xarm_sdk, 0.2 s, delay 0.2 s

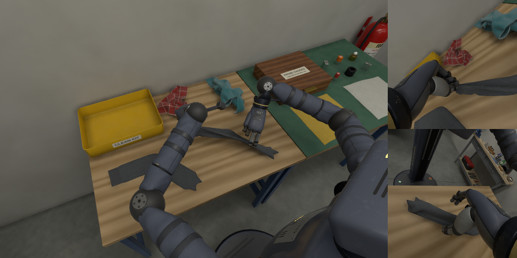R 452 -228 92, -1 2 -100, -56 83 2, 70, tips 15 4 124, 24 89 125, 6 89 125, -10 41 66, -21 39 59. L 639 -26 139, 2 -1 -100, -97 23 -2, 0, tips 14 -39 125, 23 -49 125, 4 -42 122, -10 -43 56, -22 -42 51. Base. Camera 163 277 875, 49 -33 -81, -58 -82 -1
right.set_servo_cartesian([451.7, -227.6, 92.4, 178.8, 0.1, -145.8])
right.set_gripper_position(621)
right.move_thumb(15.4, 4.1, 124.1)
right.move_index(24.0, 89.1, 125.1)
right.move_middle(5.9, 89.5, 125.4)
right.move_ring(-9.7, 40.6, 65.5)
right.move_little(-21.0, 38.9, 59.5)
left.set_servo_cartesian([638.7, -26.4, 139.2, -178.9, -0.2, -103.6])
left.set_gripper_position(0)
left.move_thumb(13.7, -38.6, 125.0)
left.move_index(23.2, -48.6, 125.1)
left.move_middle(4.2, -41.9, 122.4)
left.move_ring(-10.1, -42.7, 55.6)
left.move_little(-22.1, -42.0, 50.6)
base.move(0.0, 0.0, 0.0)

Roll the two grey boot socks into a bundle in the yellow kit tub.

right.set_servo_cartesian([451.8, -228.2, 58.6, 178.8, 0.0, -145.7])
right.set_gripper_position(628)
right.move_thumb(16.0, 4.1, 124.2)
right.move_middle(5.8, 88.7, 126.0)
right.move_ring(-9.7, 40.6, 65.0)
right.move_little(-20.7, 38.9, 59.4)
left.set_servo_cartesian([639.4, -25.6, 140.0, -178.8, -0.2, -103.5])
left.move_thumb(17.2, -61.6, 116.0)
left.move_index(20.2, -38.2, 120.6)
left.move_middle(4.9, -36.7, 119.6)
left.move_ring(-10.6, -42.4, 56.0)
left.move_little(-21.7, -42.0, 50.6)
